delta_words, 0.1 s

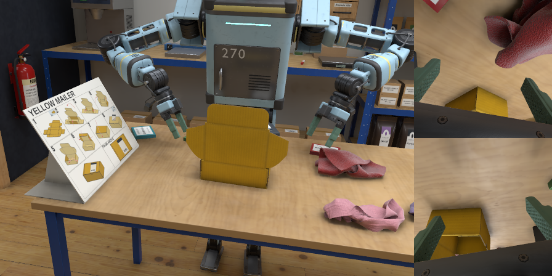R -80 477 1224, 45 86 -23, 19 16 97, 110. L 417 469 1186, -40 91 -15, 27 -4 -96, 110. Base. Camera 571, 1 38 93, 100 -3 0

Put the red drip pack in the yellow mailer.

R left 23 down 3 away 24 ccw 19 tipleft 3 L right 40 down 8 away 28 tipaway 1 cw 13 tipright 2 B500500500
